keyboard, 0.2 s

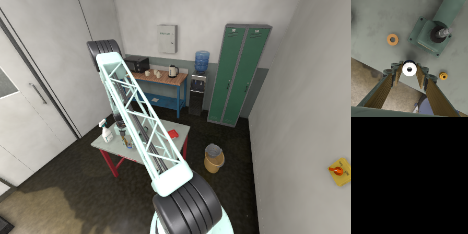R -408 922 770, 0 100 -1, 100 0 1, 43. Camera 981, 0 62 78, 100 0 0

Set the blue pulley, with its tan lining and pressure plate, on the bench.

> f19 x9
